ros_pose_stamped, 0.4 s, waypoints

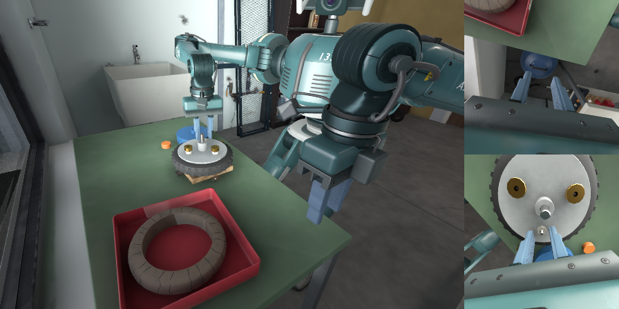R 419 -134 89, -1 -1 -100, 93 -36 0, 27. L 508 319 173, -1 1 -100, -99 10 1, 36. Base. Camera 781 415 412, -57 -64 -52, -76 65 3
right_pose: {position: {x: 0.4193, y: -0.1344, z: 0.0887}, orientation: {x: 0.825, y: 0.565, z: -0.004, w: 0.001}}
right_gripper: {position: 0.0272}
left_pose: {position: {x: 0.5075, y: 0.3188, z: 0.1726}, orientation: {x: 0.671, y: -0.742, z: -0.005, w: 0.001}}
left_gripper: {position: 0.0364}
base: {forward: 0.0000, left: 0.0000, turn_left: 0.000}

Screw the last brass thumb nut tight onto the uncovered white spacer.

right_pose: {position: {x: 0.3917, y: -0.1462, z: 0.1181}, orientation: {x: 0.700, y: 0.715, z: -0.003, w: 0.002}}
right_gripper: {position: 0.0315}
base: {forward: -0.0002, left: -0.0001, turn_left: 0.000}
